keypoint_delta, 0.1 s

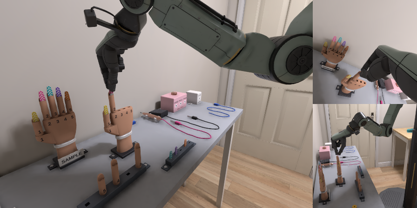R -143 95 477, -10 99 12, -61 -15 78, 0, tips 20 45 149, 23 60 150, 8 54 76, -13 52 68. Base. Camera 349, 0 32 95, 100 2 0

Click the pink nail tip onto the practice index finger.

R500506499t503517494i501493497m500500500r500499500
